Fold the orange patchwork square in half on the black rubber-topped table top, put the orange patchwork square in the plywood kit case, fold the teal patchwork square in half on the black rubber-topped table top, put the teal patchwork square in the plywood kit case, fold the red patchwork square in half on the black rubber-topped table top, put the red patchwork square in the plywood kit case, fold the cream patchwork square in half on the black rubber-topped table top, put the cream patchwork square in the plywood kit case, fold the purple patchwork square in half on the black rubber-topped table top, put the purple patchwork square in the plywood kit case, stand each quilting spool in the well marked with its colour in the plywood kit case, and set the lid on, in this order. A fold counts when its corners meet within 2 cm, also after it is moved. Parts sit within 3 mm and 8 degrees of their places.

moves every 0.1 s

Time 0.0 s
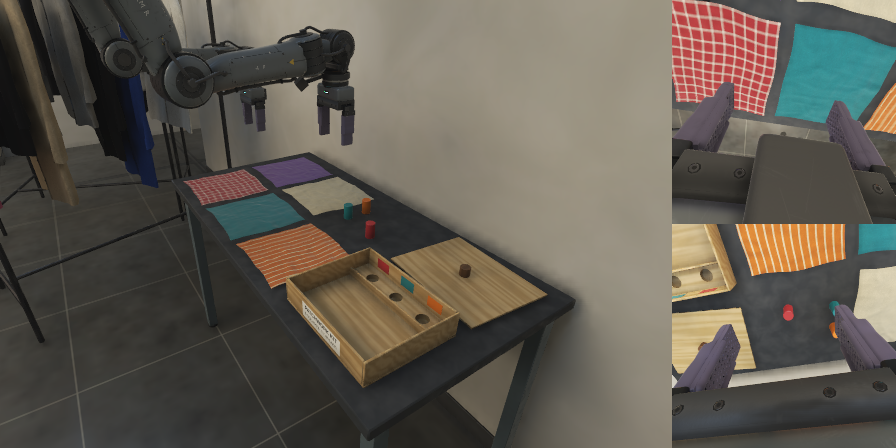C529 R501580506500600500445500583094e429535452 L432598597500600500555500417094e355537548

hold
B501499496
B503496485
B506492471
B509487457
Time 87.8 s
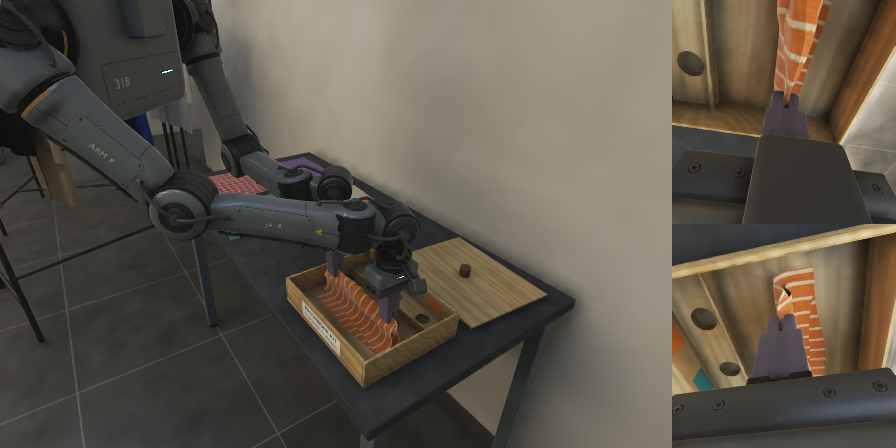C529 R528643410500600500417500445002e439577404 L501640444500600500417500445002e441591503

R493492496 L491489495
R494495496 L491493494
R494497496 L490498493
R494498496 L490500493
R495499496 L490501494
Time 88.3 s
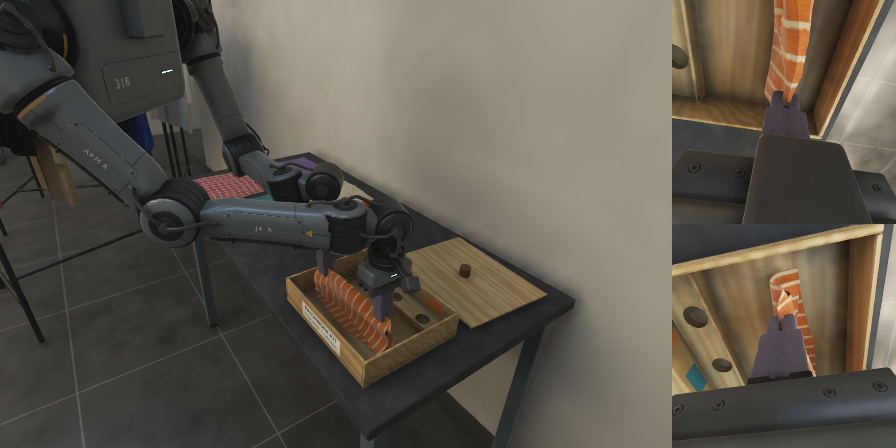C529 R524641407500600500417500445002e434580403 L495637440500600500417500445002e442591505

R497501498 L494504496
R499503500 L498507498
L500505500
hold
hold
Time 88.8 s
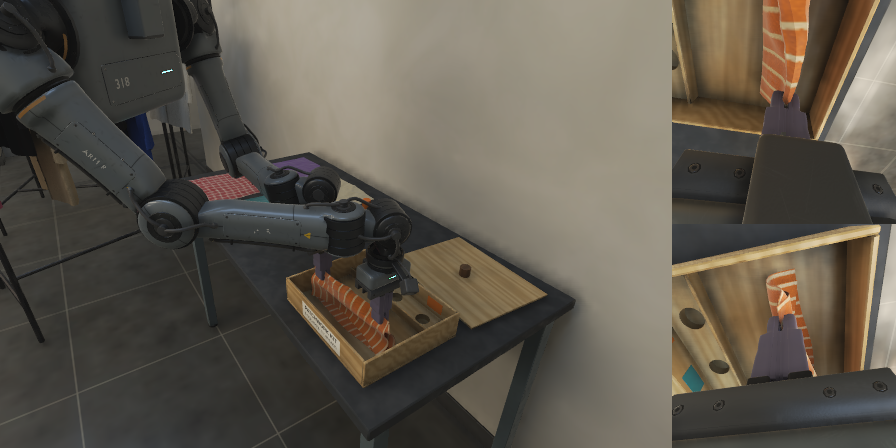C529 R524642407500600500417500445002e434581403 L494639440500600500417500445002e440591504

hold
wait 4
Le495502501
hold
Le492503501
R502500500 L502501501
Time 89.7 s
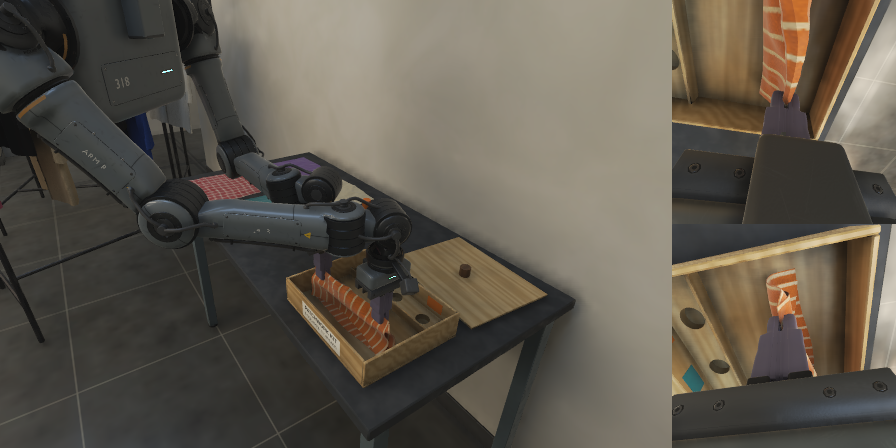C529 R524642407500600500417500445002e434580403 L494639440500600500417500445002e438592504

R504502502 L504504503
R507503504 L507505504e495502499
R509503504 L508505505
R509504505500500499500 L508506506
R509506505501500498500 L510509507
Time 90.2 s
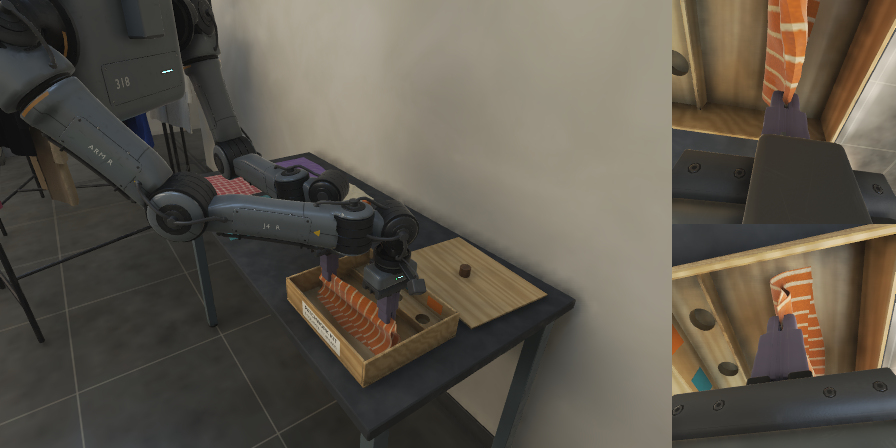C529 R528644410501600501417501445002e438577403 L498642442500600500417500445002e436592504

R509508506 L511510508
R509509506501500498500 L512510508
R510508507502500497500 L512510508
R508510506502500497500 L512510507
R508510505502500497500 L511511507
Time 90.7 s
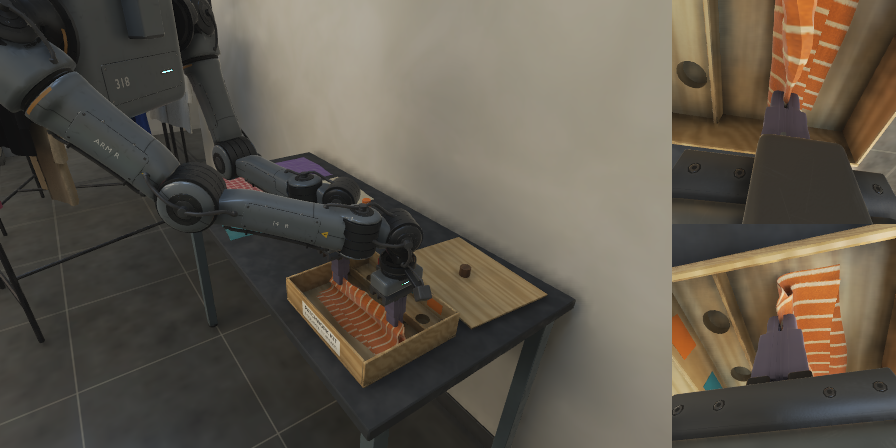C529 R533649413505600504417506445002e442573404 L505648446500600500417500445002e436592502

R508510505502500497500 L510511507
R508509505502500497500 L509511506
R506508504 L508509505
R505508503501500498500 L506508504
R505508503501500497500 L506508503
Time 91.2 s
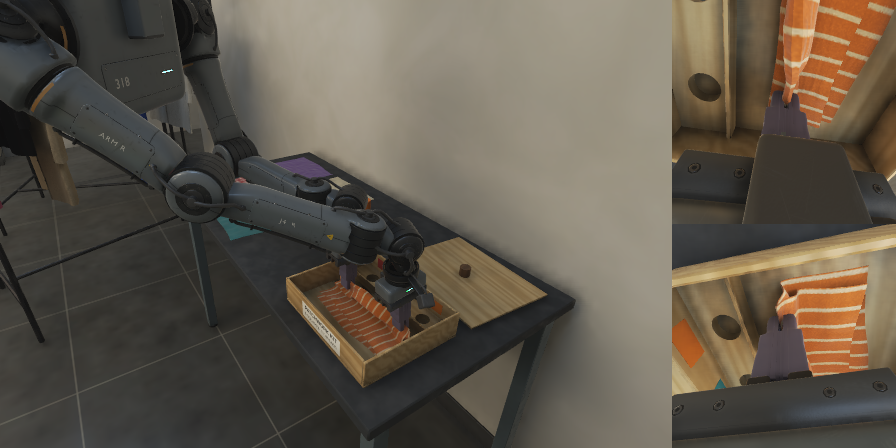C529 R536654415509599506417511445002e446569405 L509654449500600500417500445002e437591501

R504507503501500498500 L504507503
hold
L501500501
hold
R499501500
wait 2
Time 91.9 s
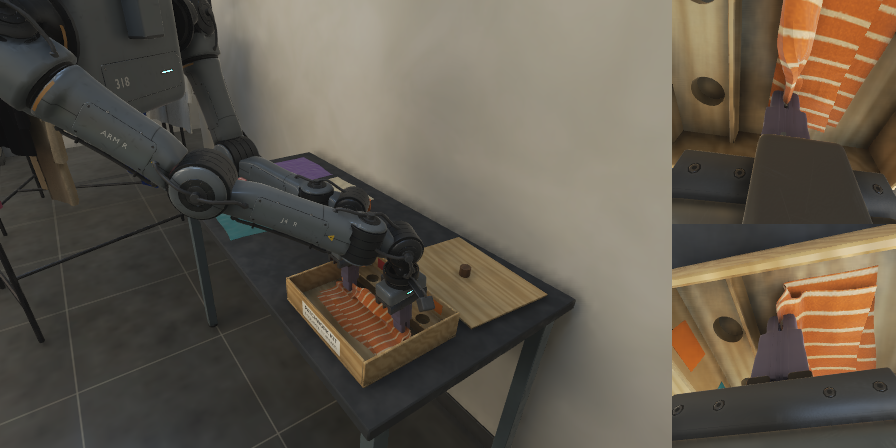C529 R537655416510599507417512445002e447568405 L510655450500600500417500445002e437591500

hold
R500500500500500500530 L500500500500500500530
hold
hold
hold
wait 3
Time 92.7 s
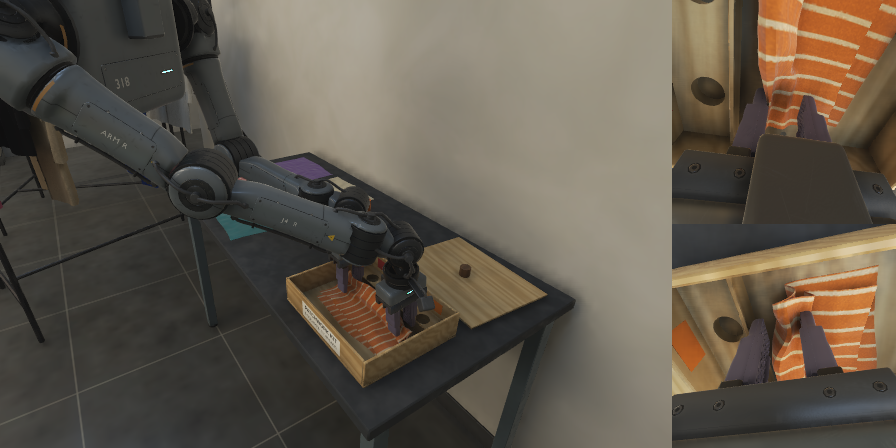C529 R537655416510599507417512445032e447568405 L510655450500600500417500445032e437591500

hold
hold
hold
R503499502502500498500 L503499502
R505498503503500496500 L506497504
R506498503503500495500 L507497504
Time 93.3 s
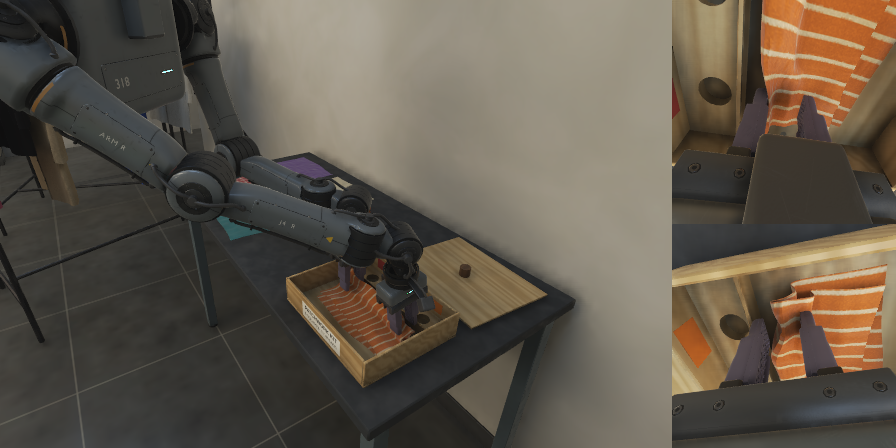C529 R538655417514599510418517446032e446569405 L512654451500600500417500445032e438591500

R506496504503500496500 L506496504
R504490503501500499500 L505490503
R503483502498500502500 L504484503
R503481502497500504500 L503482502
R502481501498500504496 L502483501500500500496
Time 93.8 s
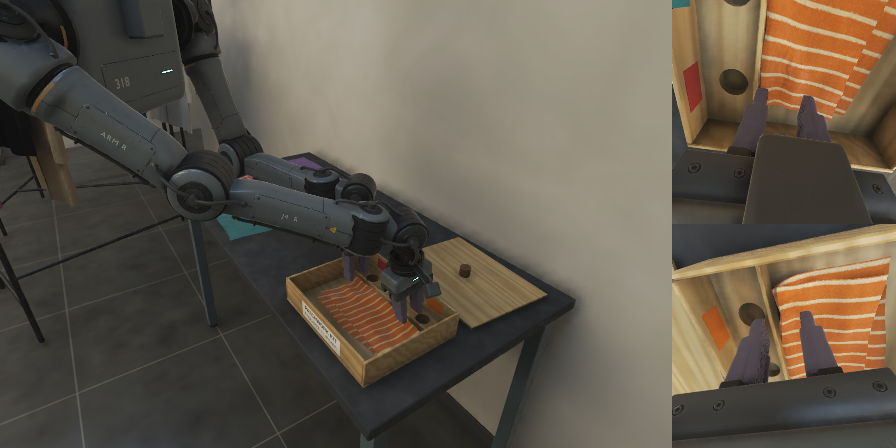C529 R540647418513599509418516446032e446569406 L514647453500600500417500445032e440591502

R494488497498500504500 L497488498
R487495492498500503490 L490494495500500501490
R481499489497500504500 L485498493
R480498489497500504494 L483498491500500500493
R480496489497500504500 L484497491
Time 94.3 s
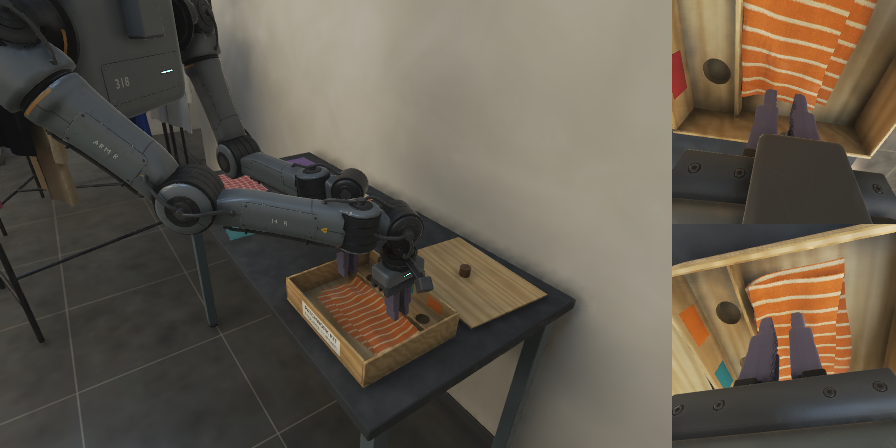C529 R532644413506600504417507445016e441574404 L508644449500600500417500445016e438592504

R479497488497500505496 L484496491500500500496
R482498489498499505500 L485497492
R486498491498500503500 L488498494
R492499495499500502500 L494499497
R497500499 L498500499
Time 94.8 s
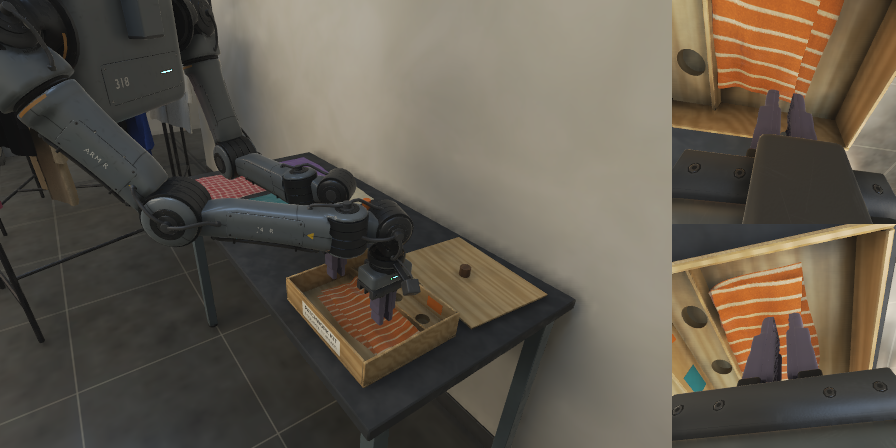C529 R525643409500600501417500444012e435579403 L501643446500600500417500445012e436593505

hold
hold
R500506500 L500506501
R500513500 L500512502
R500517499 L499517502
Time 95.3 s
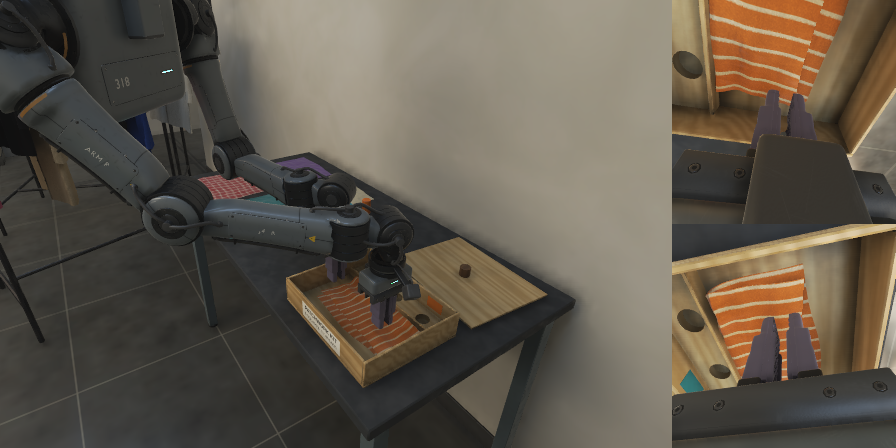C529 R525646409500600501417500444012e436579403 L502645446500600500417500445012e435593505

R500519499 L499519502
R501520499e503498501 L499520502
R501519500e503497502 L499520503
R500517501 L500518503
R500515500 L500514502
